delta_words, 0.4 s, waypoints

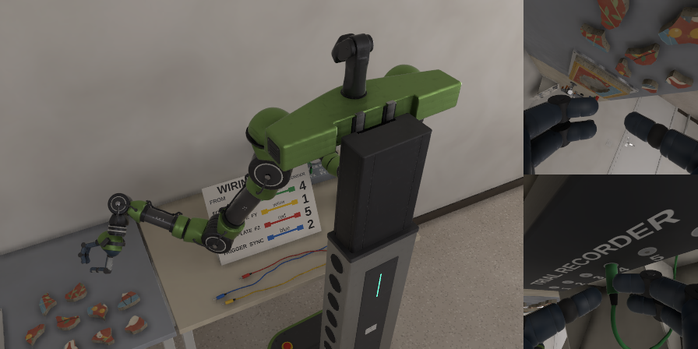R 14 1410 1601, -18 67 -72, 97 -1 -25, 15, tips 0 -16 128, 12 10 129, -12 21 132. L -618 1309 1094, -72 57 -40, 65 36 -67, 23, tips 0 21 130, 12 -19 131, -12 -19 131. Base. Camera 1487, -2 65 76, 100 3 0

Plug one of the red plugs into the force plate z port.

R right 37 up 38 away 34 tipaway 2 cw 2 tipleft 1 open 6t500497501i500508501m500499499 L right 73 up 72 away 122 tipaway 10 cw 7 tipleft 19 close 1t500500500i500500500m500499500 B500500500
